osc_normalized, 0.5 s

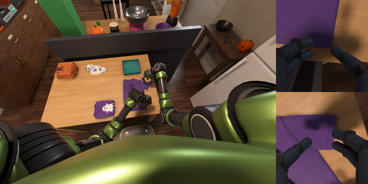R 554 -170 63, 0 2 -100, -42 -91 -2, 33, tips 0 -26 146, 12 24 147, -12 24 147. L 329 -99 64, 0 2 -100, -2 -100 -2, 28, tips 0 23 146, 12 -22 147, -12 -22 147. Base. Camera 94 -10 822, 43 -6 -90, -15 -99 0

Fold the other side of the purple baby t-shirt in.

[0.001, 0.004, -0.228, 0.000, 0.000, 0.000, 0.48, 0.000, 0.000, 0.000, 0.000, 0.000, 0.000, 0.000, 0.000, 0.000, -0.017, -0.002, -0.226, 0.000, 0.000, 0.000, 0.56, 0.000, 0.000, 0.000, 0.000, 0.000, 0.000, 0.000, 0.000, 0.000, 0.000, 0.000, 0.000]
